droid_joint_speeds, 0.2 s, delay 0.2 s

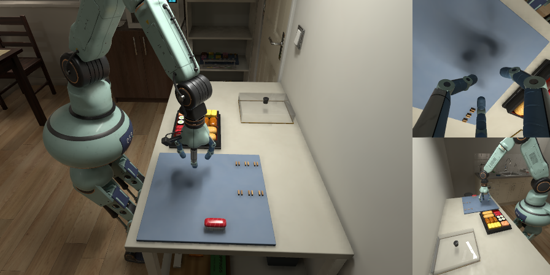R joints 32 26 113 8 37 -128, 370 -233 74, -1 3 -100, 1 100 3, 55, tips 0 -17 147, 41 23 146, -38 22 147. Torso joints 291. Base. Camera 424 -834 641, -2 79 -62, 100 3 0

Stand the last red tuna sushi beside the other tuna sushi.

[0.25, 0.37, -0.72, -0.02, 0.35, -0.23, 0.61, 0.000, 0.000, 0.000, 0.000, 0.000, 0.000, 0.000, 0.000, 0.000, 0.000, 0.000, 0.000, 0.00]
